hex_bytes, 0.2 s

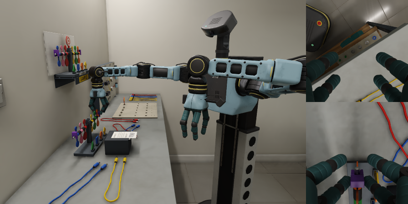R -310 339 1160, 1 100 -3, 100 -1 -9, 27, tips 19 -21 131, 19 22 131, -19 16 133, -19 -16 133. L 139 270 669, -4 100 -6, -57 -7 -82, 50, tips 19 33 131, 19 -33 131, -19 -33 131, -19 33 131. Base. Camera 470, 0 24 97, 100 0 0

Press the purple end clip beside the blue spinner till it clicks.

800800800800800800B778007CB80080082E7FC80085380E8007A280F8008008008008008008BF800800800800800800800800800800800800800800800
